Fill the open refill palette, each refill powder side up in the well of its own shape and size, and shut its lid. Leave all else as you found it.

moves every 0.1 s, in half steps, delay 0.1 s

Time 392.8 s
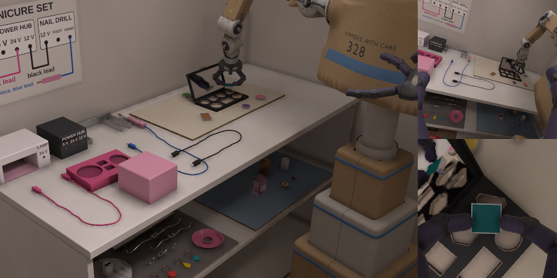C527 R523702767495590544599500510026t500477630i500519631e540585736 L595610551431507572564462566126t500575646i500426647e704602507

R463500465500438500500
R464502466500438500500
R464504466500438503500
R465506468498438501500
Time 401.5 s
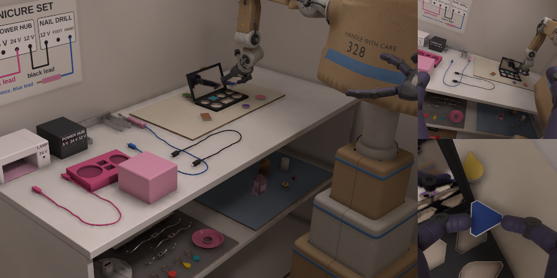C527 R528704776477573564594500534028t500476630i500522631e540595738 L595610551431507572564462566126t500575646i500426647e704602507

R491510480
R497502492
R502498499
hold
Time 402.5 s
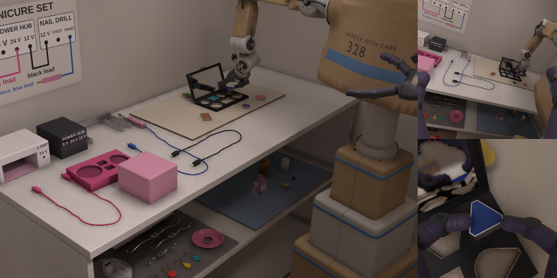C527 R527707773477573565594500534028t500476631i500521631e539598737 L595610551431507572564462566126t500575646i500426647e704602507

R504508499
R503510500
R503512500
R503510500
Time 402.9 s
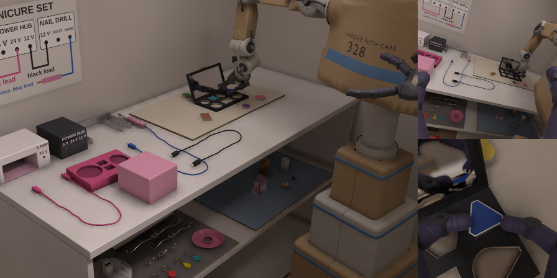C527 R528709773477573565594500534028t500476631i500521631e539601737 L595610551431507572564462566126t500575646i500426647e704602507

hold
hold
R503498500
hold
Ri500498500
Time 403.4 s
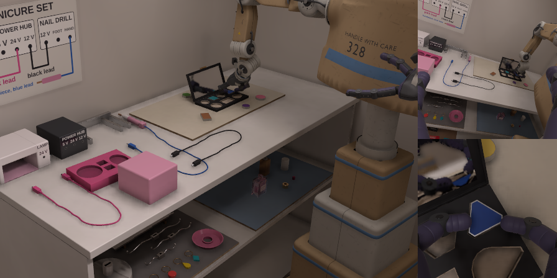C527 R528710773477573565594500534028t500476631i500521630e539601737 L595610551431507572564462566126t500575646i500426647e704602507

Rt500501500i500499500
Rt500499500i500501500
Rt500496500i500503500
Rt500494501i500506500
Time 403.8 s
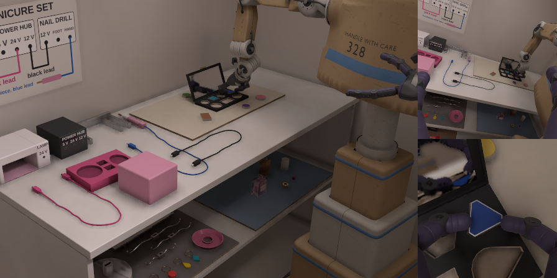C527 R528710773477573565594500534032t500474631i500523631e539601737 L595610551431507572564462566126t500575646i500426647e704602507

Rt500489501i500510500
Rt500490501
Rt500492500
R503496500
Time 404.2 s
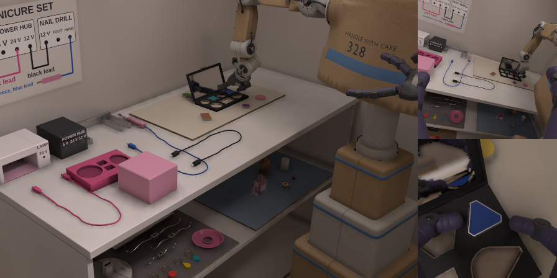C527 R528710773477573565594500534050t500465631i500531631e539601737 L595610551431507572564462566126t500575646i500426647e704602507

R510478498
R525460494498502501500t500501500
R556456485498508501500t500504499
R588464475500514500500
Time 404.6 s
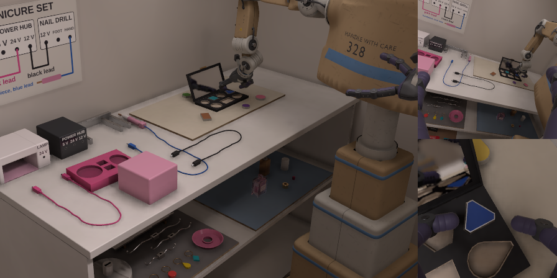C527 R536704771479573565595500530050t500465630i500532631e540596737 L595610551431507572564462566126t500575646i500426647e704602507

R606478470500516500500
R603492469499516498500t500501500
R588506475499514498500t500501500
R562516484502510499500
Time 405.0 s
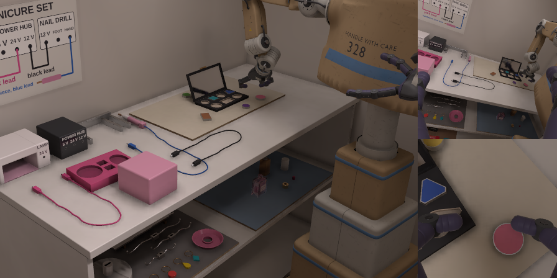C527 R553702765485574566598500522048t500467630i500532631e540599737 L595610551431507572564462566126t500575646i500426647e704602507

R536512492
R513504498
hold
hold
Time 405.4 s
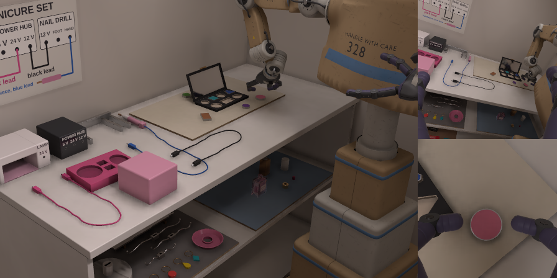C527 R557704764487573567598500519048t500467630i500532631e539604737 L595610551431507572564462566126t500575646i500426647e704602507

hold
hold
R501500502
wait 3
R501508502
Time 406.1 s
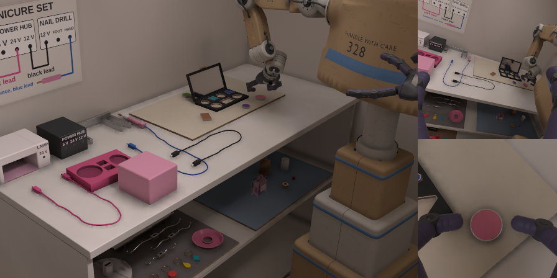C527 R557704764487573567598500519048t500467630i500532631e539605737 L595610551431507572564462566126t500575646i500426647e704602507

R500518500
R500526500498502501500
R500528500
R500522500
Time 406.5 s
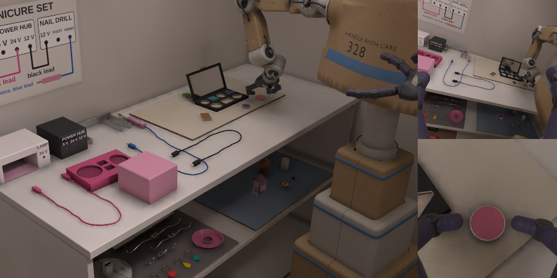C527 R557710764487574567598500518048t500467630i500532631e539609736 L595610551431507572564462566126t500575646i500426647e704602507

R502514499
R503506500
hold
hold
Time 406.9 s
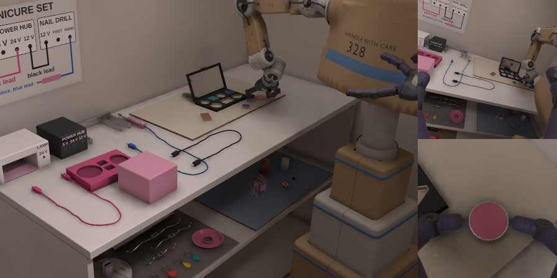C527 R557712764487574566598500518048t500467630i500532631e540611735 L595610551431507572564462566126t500575646i500426647e704602507

hold
Rt500504500i500495500
hold
Ri500495500
Rt500506500i500495500
Ri500495500
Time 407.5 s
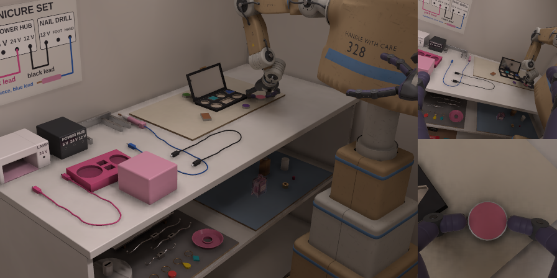C527 R557712764487574566598500518039t500471630i500527631e540611735 L595610551431507572564462566126t500575646i500426647e704602507

Rt500502500i500498500
Rt500500499i500496498
Rt500502498i500494497
hold
Rt500504499
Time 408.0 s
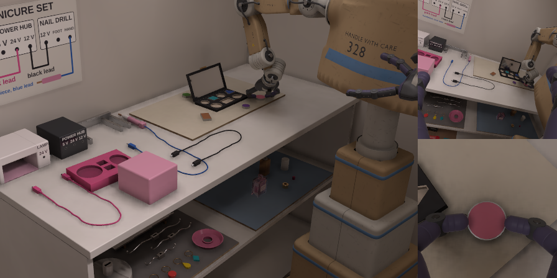C527 R557712764487574566598500519035t500473630i500525630e540611735 L595610551431507572564462566126t500575646i500426647e704602507

R500496500t500503499i500496499
R500494500t500502500i500497500
R501490502
R503486500i500497499
R503478500t500503499i500496499
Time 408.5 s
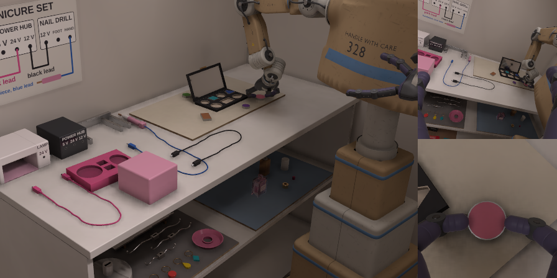C527 R557711764487574566598500519035t500473630i500525631e539609736 L595610551431507572564462566126t500575646i500426647e704602507

R501472502
R493470497500498500500
R481468491502496499500
R462472478502490499500
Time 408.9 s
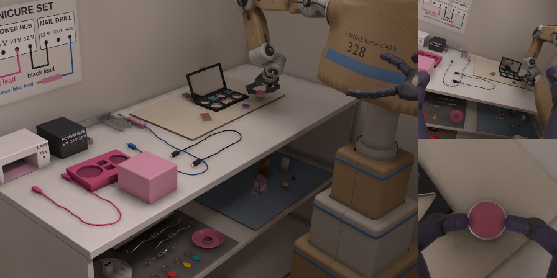C527 R556705764487574566598500519035t500473630i500525631e539604736 L595610551431507572564462566126t500575646i500426647e704602507

R438480463501484502500
R419488454501480502500
R411494450501476502500i500495498
R409496451501474502500t500503499
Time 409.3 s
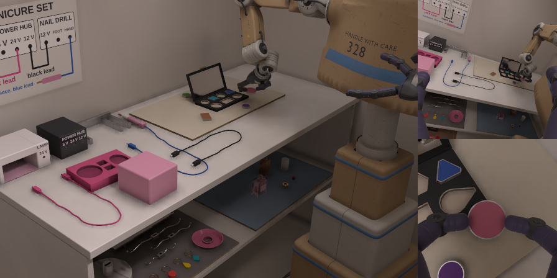C527 R539702754478574564594500533035t500473630i500525631e538605735 L595610551431507572564462566126t500575646i500426647e704602507

R411500450501474502500i500494498
R410504448501474502500i500496498
R410506448501474502500
R423510456501478502500
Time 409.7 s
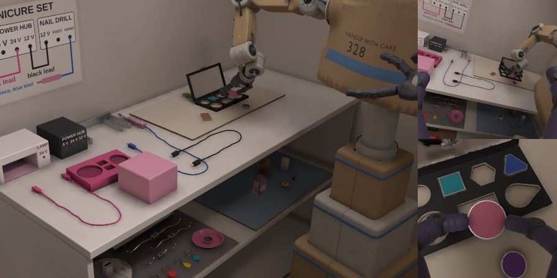C527 R520703743466573559587500550035t500473630i500525631e536608733 L595610551431507572564462566126t500575646i500426647e704602507

R444516466500482500500
R465514478498488501500
R486506490i500495498
hold
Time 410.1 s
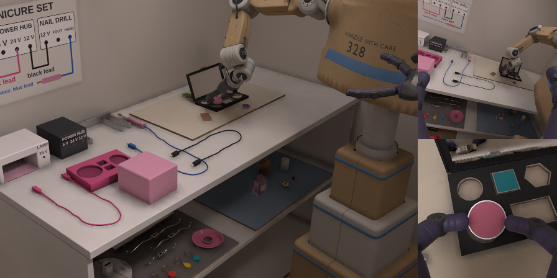C527 R511706738461573556582500557035t500473630i500525631e535610731 L595610551431507572564462566126t500575646i500426647e704602507

Ri500496499
hold
hold
R504500502491500494500
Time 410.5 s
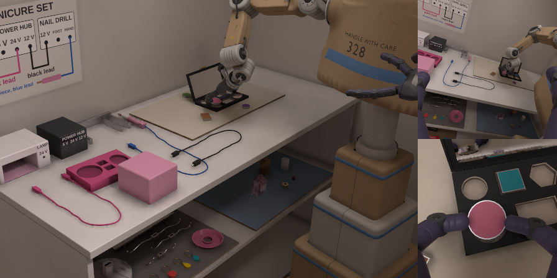C527 R511706738461573556582500557035t500474630i500525631e535610731 L595610551431507572564462566126t500575646i500426647e704602507

R505502504485500489500
R505504504480500485500
R504506499478500486500
R502508499484500492500i500495498
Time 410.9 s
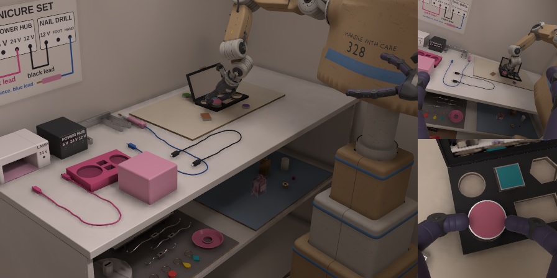C527 R512707738467581549582499557035t500474630i500525631e537601735 L595610551431507572564462566126t500575646i500426647e704602507

R503510500
R503512500
R503510500
Ri500496499
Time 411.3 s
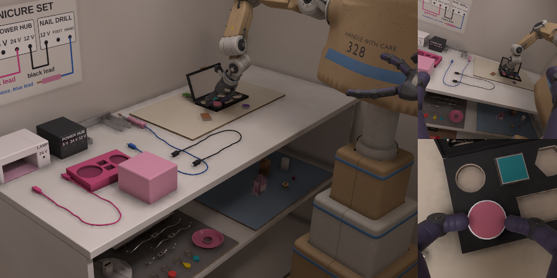C527 R512710738470584545582500557035t500473630i500525630e537601735 L595610551431507572564462566126t500575646i500426647e704602507

Rt500503499
hold
hold
Rt500502499i500497499
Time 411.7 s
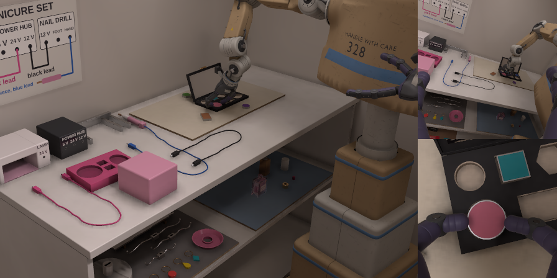C527 R512711738470584544582500557035t500473630i500525631e537601735 L595610551431507572564462566126t500575646i500426647e704602507

Rt500501500i500499500
Rt500499500i500501500
Rt500497500i500504500
R500500500t500494500i500506500
Rt500494500i500508500
Rt500494501i500507500
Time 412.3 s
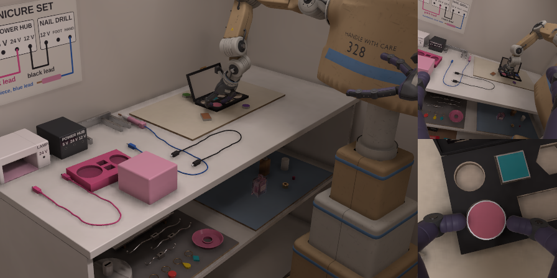C527 R512711738470584544582500557043t500469630i500529630e537601735 L595610551431507572564462566126t500575646i500426647e704602507

Rt500496501i500506501
R503496500
R508480501
R521462502501506502500
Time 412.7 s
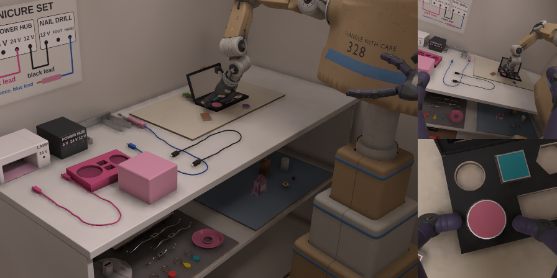C527 R513709738470584544582500557052t500465630i500534631e538600735 L595610551431507572564462566126t500575646i500426647e704602507

R554458504504520502500t500502500i500498500
R585464506504534502500
R601480508507542503500t500502500i500497500
R602492509508544501500
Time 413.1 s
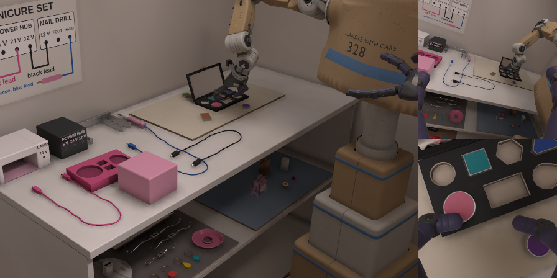C527 R530703739479583553593501536048t500467631i500532631e537600735 L595610551431507572564462566126t500575646i500426647e704602507

R581506507508538501500
R561514506506528501500
R535512505504516499500
hold
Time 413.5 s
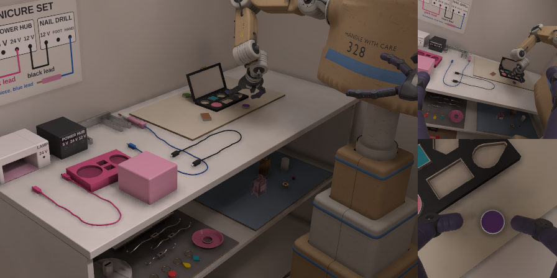C527 R541705740488581557598500520048t500467631i500532631e536609732 L595610551431507572564462566126t500575646i500426647e704602507

hold
R500498500500500500500
hold
hold
R503508500t500504500i500497500
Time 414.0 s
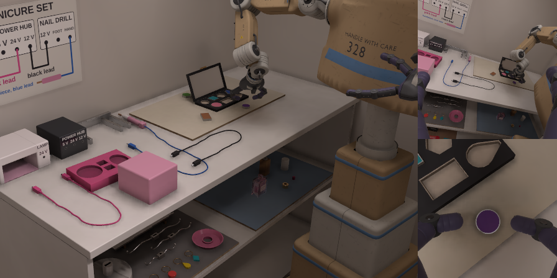C527 R541705740488581558598500519048t500467631i500531631e536609732 L595610551431507572564462566126t500575646i500426647e704602507

R503518500t500501500i500498499
R503526500t500503500i500497500
R500526500i500498500
R500522500
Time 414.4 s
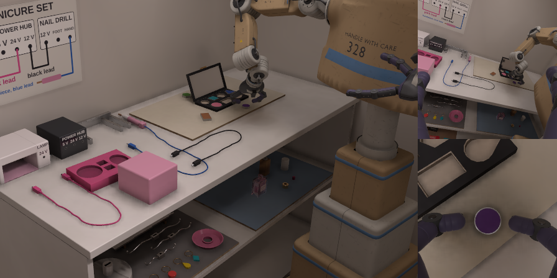C527 R541710740489581558598500519041t500471631i500529631e536613731 L595610551431507572564462566126t500575646i500426647e704602507

R503514500
R503506500
hold
hold
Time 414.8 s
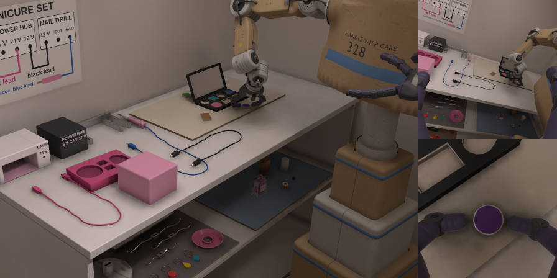C527 R541712740489581558598500519040t500471631i500528631e536614731 L595610551431507572564462566126t500575646i500426647e704602507

Rt500505500i500495500
hold
Ri500495500
Rt500503500i500495500
Ri500495500
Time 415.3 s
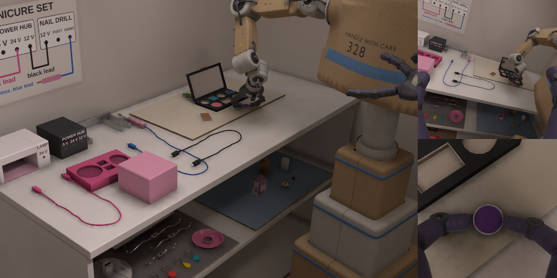C527 R541712740488581558598500519029t500476631i500522631e536614731 L595610551431507572564462566126t500575646i500426647e704602507

Rt500503500i500495500
Rt500499499i500499499
Rt500501498i500496498
hold
Rt500503499i500495499
hold
R501496502t500504499
R501494502i500495498
